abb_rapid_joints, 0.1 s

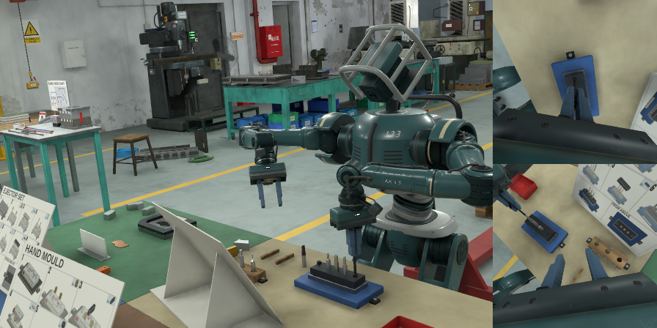R joints 91 72 -82 130 -90 59 10, 420 -174 210, 39 48 -79, 76 -64 -1, 40. L joints 86 38 -84 108 88 -95 135, 429 132 133, 0 0 -100, 91 -42 0, 5. Torso joints 379. Base. Camera 1513 945 703, -65 -72 -23, -73 68 -9
T_ROB_R: MoveAbsJ [90.7,71.6,-82.1,130.0,-90.2,58.7,10.3], vmax, fine, tool0;
T_ROB_R: g_MoveTo 40.4;
T_ROB_L: MoveAbsJ [85.8,38.1,-83.6,107.7,88.3,-94.8,134.7], vmax, fine, tool0;
T_ROB_L: g_MoveTo 5.3;
Set_torso [378.7];
Set_base [0.0,0.0,0.0];

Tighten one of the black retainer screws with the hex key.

T_ROB_L: MoveAbsJ [85.4,38.2,-83.7,107.8,87.9,-94.5,137.1], vmax, fine, tool0;
T_ROB_L: g_MoveTo 0.1;
